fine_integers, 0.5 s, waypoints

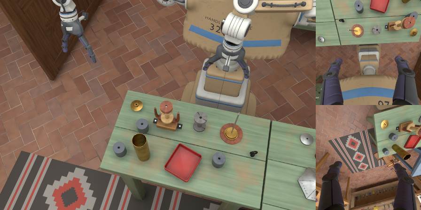R 339 -555 357, 33 9 -94, 24 95 17, 126, tips 0 -74 146, 0 74 147. L 284 -5 350, 0 0 -100, 0 -100 0, 126, tips 0 75 146, 0 -74 147. Base. Camera 936 -16 1292, -43 -18 -88, -27 96 -6
33899,-55539,35709,3877,27864,1885,12610,0,-7441,14611,0,7365,14673,28381,-480,34976,-31410,3,29,12610,0,7456,14602,0,-7401,14657,0,0,0

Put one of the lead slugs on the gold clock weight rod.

34210,-56964,28755,3708,26125,4487,12610,0,-7436,14613,0,7360,14675,28381,-501,34989,-31403,2,9,12610,0,7456,14602,0,-7401,14657,-2,-1,0
